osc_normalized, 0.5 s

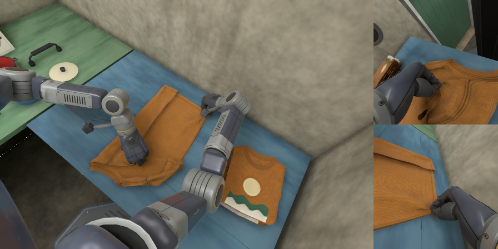R 657 -107 799, 1 1 -100, 54 84 1, 0, tips 15 46 124, 22 51 126, 3 53 126, -13 47 121, -28 49 110. L 318 6 802, 2 3 -100, 47 88 4, 0, tips 12 -46 123, 21 -45 124, 1 -50 127, -13 -47 121, -28 -49 109. Base. Camera 133 -249 1531, 50 21 -84, 53 -84 11

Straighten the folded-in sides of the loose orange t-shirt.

[0.000, 0.000, 0.000, 0.000, 0.000, 0.000, 1.00, 0.000, 0.000, 0.000, 0.000, 0.000, 0.000, 0.000, 0.000, 0.000, 0.000, 0.000, 0.000, 0.000, 0.000, 0.000, -0.002, 0.001, -0.002, 0.000, 0.000, 0.000, 0.27, -0.017, 0.324, 0.095, 0.012, -0.229, 0.050, -0.001, -0.199, 0.025, 0.004, -0.119, -0.003, 0.004, -0.136, 0.001, 0.000, 0.000, 0.000]
